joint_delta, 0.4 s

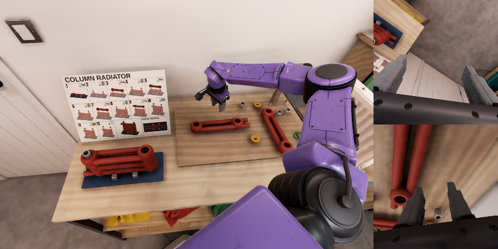R joints 107 67 54 89 59 87 -96, 516 -479 107, 1 -23 -97, 100 5 0, 40. L joints 169 2 -19 86 33 -100 12, 469 372 460, 0 0 -100, 0 100 0, 94. Torso joints 836. Base. Head -33 52. Camera 114 -41 695, 52 -34 -78, -54 -84 0

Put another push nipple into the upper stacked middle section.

R453511491315562441402500 B500500500 E501500
